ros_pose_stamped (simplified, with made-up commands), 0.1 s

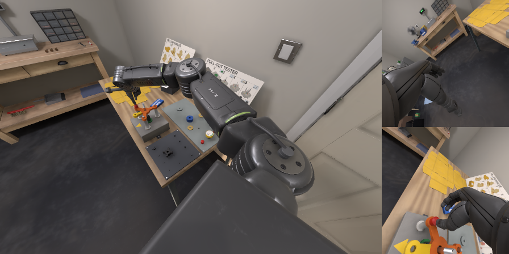R 710 -273 170, -1 0 -100, 86 -51 0, 28, tips 12 19 105, 20 60 106, 6 60 105, -9 34 55, -18 32 50. L 501 202 342, 0 0 -100, -100 0 0, 81, tips 13 10 103, 18 -89 104, 3 -90 105, -11 -90 102, -24 -88 86. Base. Head -48 49. Camera 107 -58 594, 44 -49 -75, -74 -67 0
right_pose: {position: {x: 0.7098, y: -0.2731, z: 0.1698}, orientation: {x: -0.867, y: -0.497, z: 0.004, w: 0.001}}
right_gripper: {position: 0.0284}
right_thumb: {thumb_x: 0.0120, thumb_y: 0.0188, thumb_z: 0.1046}
right_index: {index_x: 0.0202, index_y: 0.0597, index_z: 0.1056}
right_middle: {middle_x: 0.0056, middle_y: 0.0598, middle_z: 0.1049}
right_ring: {ring_x: -0.0085, ring_y: 0.0335, ring_z: 0.0554}
right_little: {little_x: -0.0181, little_y: 0.0324, little_z: 0.0500}
left_pose: {position: {x: 0.5015, y: 0.2024, z: 0.3417}, orientation: {x: 0.708, y: -0.706, z: 0.000, w: 0.001}}
left_gripper: {position: 0.0806}
left_thumb: {thumb_x: 0.0126, thumb_y: 0.0103, thumb_z: 0.1033}
left_index: {index_x: 0.0177, index_y: -0.0890, index_z: 0.1043}
left_middle: {middle_x: 0.0033, middle_y: -0.0895, middle_z: 0.1052}
left_ring: {ring_x: -0.0105, ring_y: -0.0901, ring_z: 0.1021}
left_little: {little_x: -0.0237, little_y: -0.0879, little_z: 0.0857}
base: {forward: 0.0000, left: 0.0000, turn_left: 0.000}
head: {pan: -0.838, tilt: 0.847}

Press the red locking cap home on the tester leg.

right_pose: {position: {x: 0.7150, y: -0.2761, z: 0.1641}, orientation: {x: -0.867, y: -0.497, z: 0.003, w: 0.000}}
right_gripper: {position: 0.0280}
right_thumb: {thumb_x: 0.0122, thumb_y: 0.0189, thumb_z: 0.1046}
right_index: {index_x: 0.0202, index_y: 0.0595, index_z: 0.1056}
right_middle: {middle_x: 0.0056, middle_y: 0.0599, middle_z: 0.1049}
right_little: {little_x: -0.0181, little_y: 0.0325, little_z: 0.0496}
left_pose: {position: {x: 0.5016, y: 0.2021, z: 0.3417}, orientation: {x: 0.708, y: -0.707, z: 0.000, w: 0.001}}
base: {forward: -0.0001, left: 0.0000, turn_left: 0.000}
head: {pan: -0.837, tilt: 0.846}
